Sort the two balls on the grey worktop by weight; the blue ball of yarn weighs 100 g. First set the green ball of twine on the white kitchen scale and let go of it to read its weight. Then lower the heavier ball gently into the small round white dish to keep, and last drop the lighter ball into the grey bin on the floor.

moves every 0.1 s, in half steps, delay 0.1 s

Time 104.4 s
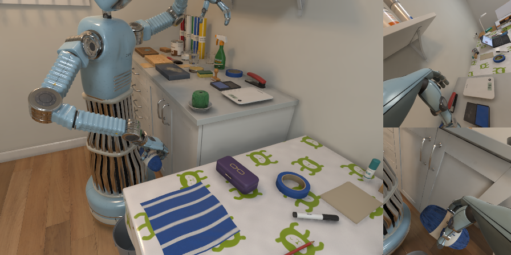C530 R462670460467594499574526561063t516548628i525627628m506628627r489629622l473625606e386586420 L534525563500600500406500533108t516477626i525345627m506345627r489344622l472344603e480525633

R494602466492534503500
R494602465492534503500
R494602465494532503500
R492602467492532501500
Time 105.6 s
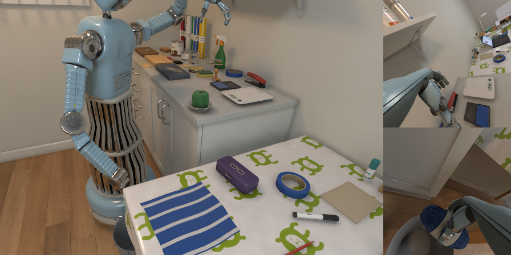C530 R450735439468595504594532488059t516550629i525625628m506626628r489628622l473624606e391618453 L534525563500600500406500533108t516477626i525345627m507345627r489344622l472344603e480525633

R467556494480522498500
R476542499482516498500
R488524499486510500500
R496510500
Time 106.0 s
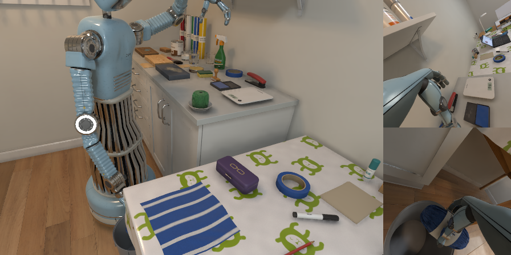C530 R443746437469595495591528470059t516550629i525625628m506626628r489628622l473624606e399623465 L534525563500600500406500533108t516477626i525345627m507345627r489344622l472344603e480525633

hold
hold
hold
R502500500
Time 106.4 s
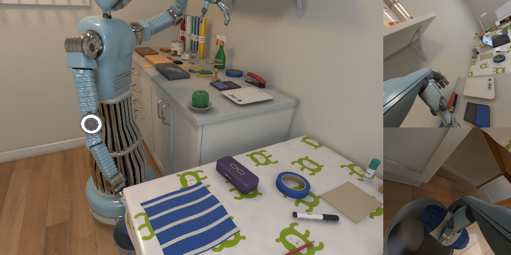C530 R443746437468595494591528468059t516550629i525625628m506626628r489628622l473624606e401623466 L534525563500600500406500533108t516477626i525345627m507345627r489344622l472344603e480525633

Rt500502500i500496500m500498500r500499500
Rt500501500i500499500m500499500
R502498500500500498500t500499500i500501500m500501500r500501500l500501500
Rt500497500i500503500m500503500r500504500l500504500
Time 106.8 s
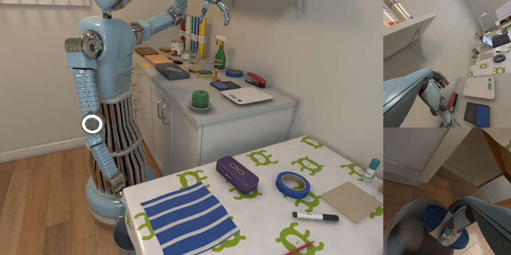C530 R443746437469595494591528468060t516549629i525626628m506626628r489627622l473624606e401623466 L534525563500600500406500533108t516477626i525345627m507345627r489344622l472344603e480525633

R500496500t500495500i500505500m500505500r500506500l500506500
Rt500485499i500519499m500519499r500517500l500523500
R500496500t500479498i500526499m500525499r500521500l500528497
Rt500482498m500520499r500516500l500520495
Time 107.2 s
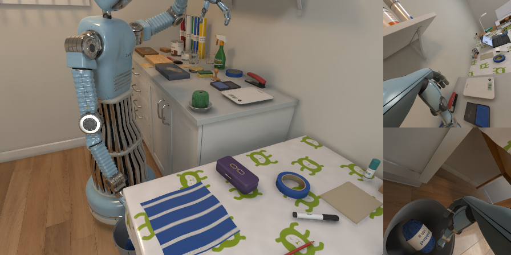C530 R443746437469595494591527468086t516538628i525641628m506641628r489641623l472644607e399624466 L534525563500600500406500533108t516477626i525345627m507345627r489344622l472344603e480525633

R498496502t500488498r500509500l500505498
R490490503500500498500t500493499r500505500l501500500
R480480500500500496500i500501500l500502499
R469470496497500492500
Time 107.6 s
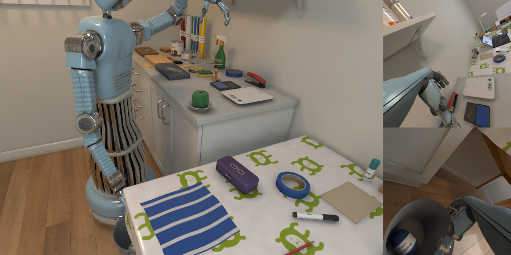C530 R442744437470595494591527468108t516523627i525655627m506655627r489655623l473655604e390624468 L534525563500600500406500533108t516477626i525345627m506345627r489344622l472344603e480525633

R461462493497500490500t500500499r500501500
R445448493496500486500t500501500
R431434492494500485500l499501499
R425430495494500483500
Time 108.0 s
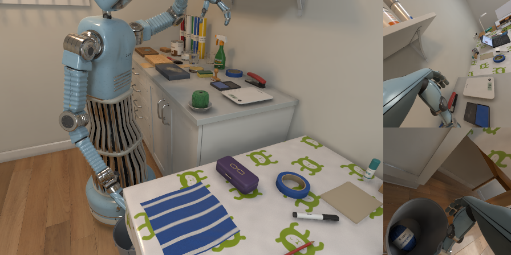C530 R433734435477597491593519468108t516523626i525655627m506655627r489656623l473655604e367621473 L534525563500600500406500533108t516477626i525345627m506345627r489344622l472344603e480525633

R433436496496500484500
R450454500499500488500
R468470500499500492500e459470479
R484486502
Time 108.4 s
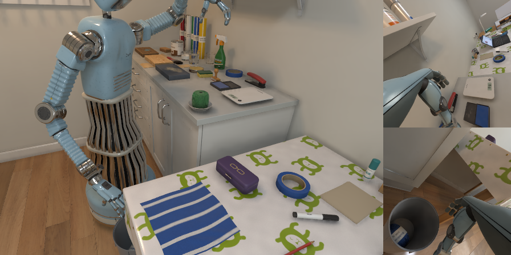C530 R420722434487598487594508467108t516523626i525655627m506655627r489656623l473653605e351613470 L534525563500600500406500533108t516477626i525345627m507345627r489344622l472344603e480525633

R494496501502500498500
hold
hold
hold
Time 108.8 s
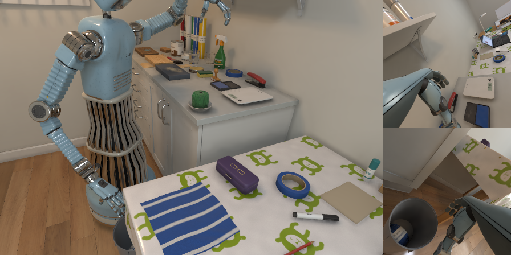C530 R419721434488599487594507467108t516523626i525655627m506655627r489656623l473653605e350612469 L534525563500600500406500533108t516477626i525345627m507345627r489344622l472344603e480525633

hold
hold
R500500500
hold
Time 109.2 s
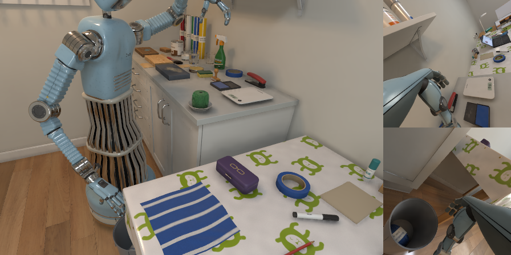C530 R419721434488599487594507467108t516523626i525655627m506655627r489656623l473653605e351612469 L534525563500600500406500533108t516477626i525345627m507345627r489344622l472344603e480525633

hold
hold
hold
hold
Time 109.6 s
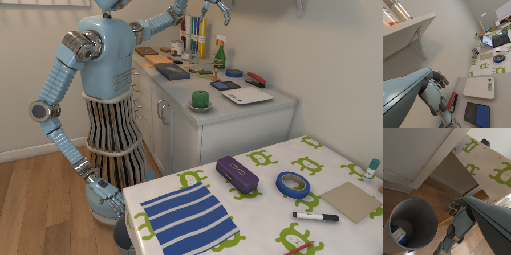C530 R419721434488599487594507467108t516523626i525655627m506655627r489656623l473653605e351612469 L534525563500600500406500533108t516477626i525345627m506345627r489344622l472344603e480525633

hold
hold
hold
hold
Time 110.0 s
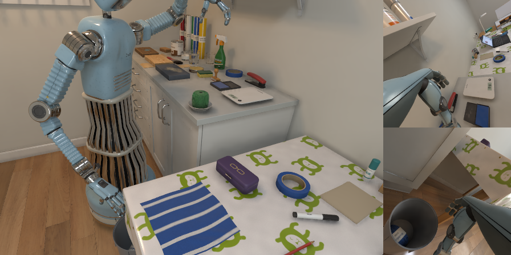C530 R419721434488599487594507467108t516523626i525655627m506655627r489656623l473653605e351612469 L534525563500600500406500533108t516477626i525345627m507345627r489344622l472344603e480525633

done
